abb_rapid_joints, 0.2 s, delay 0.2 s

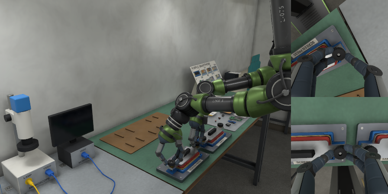R joints -39 -5 82 36 -60 110, 337 53 62, 0 -3 -100, 9 -100 3, 22, tips 0 -20 145, 12 18 147, -12 20 147. L joints -6 -22 97 -38 -60 -105, 337 247 62, -2 -4 -100, 59 81 -4, 21, tips 0 20 145, 12 -21 147, -12 -15 146. Torso joints 833. Base. Camera -114 898 569, 63 -71 -30, -75 -66 -1
T_ROB_R: MoveAbsJ [-39.0,-4.6,82.3,36.3,-59.6,110.0], vmax, fine, tool0;
T_ROB_R: g_MoveTo 22.3;
T_ROB_R: Set_thumb [0.0,-20.4,145.4];
T_ROB_R: Set_index [11.5,18.1,146.7];
T_ROB_R: Set_middle [-11.5,19.9,146.8];
T_ROB_L: MoveAbsJ [-6.2,-21.8,97.1,-37.6,-59.7,-104.8], vmax, fine, tool0;
T_ROB_L: g_MoveTo 21.3;
T_ROB_L: Set_thumb [0.0,20.2,145.0];
T_ROB_L: Set_index [11.5,-21.1,147.4];
T_ROB_L: Set_middle [-11.5,-15.3,146.0];
Set_torso [832.9];
Set_base [0.0,0.0,0.0];

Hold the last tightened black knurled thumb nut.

T_ROB_R: MoveAbsJ [-38.8,-6.1,88.0,34.4,-62.2,114.5], vmax, fine, tool0;
T_ROB_R: g_MoveTo 51.4;
T_ROB_R: Set_thumb [0.0,-40.1,144.2];
T_ROB_R: Set_index [11.5,37.2,146.3];
T_ROB_R: Set_middle [-11.5,37.1,146.1];
T_ROB_L: MoveAbsJ [-5.0,-23.8,103.8,-35.4,-62.4,-110.4], vmax, fine, tool0;
T_ROB_L: g_MoveTo 52.0;
T_ROB_L: Set_thumb [0.0,40.6,145.1];
T_ROB_L: Set_index [11.5,-37.0,147.2];
T_ROB_L: Set_middle [-11.5,-38.5,146.3];
Set_base [-0.3,0.0,0.0];
